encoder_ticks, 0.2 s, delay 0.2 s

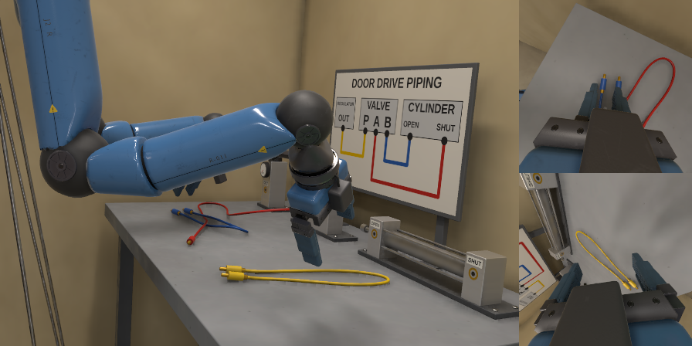R joints 33 2 109 35 -96 39, 491 -327 128, 48 37 -79, -73 -33 -60, 94. L joints 4 12 88 -38 -103 91, 476 379 76, -14 59 -80, 97 23 0, 30. Torso joints 800. Base. Camera 26 -1034 321, 43 90 -13, 90 -42 7
2419,2073,3291,2448,960,2492,94,2098,2181,3051,1619,873,3086,30,800,0,0,2048

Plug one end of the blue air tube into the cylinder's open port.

2419,2073,3291,2448,960,2492,94,2114,2183,3026,1619,873,3122,30,800,0,0,2048
